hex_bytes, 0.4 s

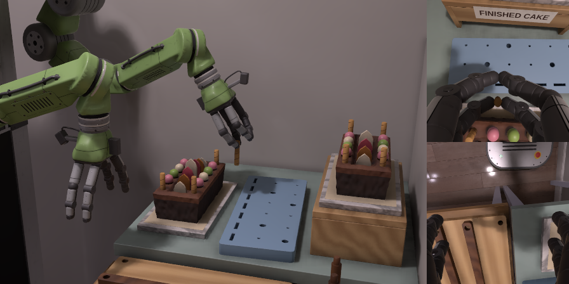R -231 471 1031, 0 100 0, 36 0 93, 126, tips 18 -74 147, 18 74 147, -18 74 147, -18 -74 147. L 69 416 1259, 51 85 -14, -25 -2 -97, 0, tips 18 7 146, 18 -6 146, -18 -11 147, -18 12 146. Base. Camera 587, 0 32 95, 100 0 0

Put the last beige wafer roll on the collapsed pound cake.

8058017FE8008008000008008008008008008008008008008008008004306915277EF804838FFF800800800800800800800800800800800800800800800
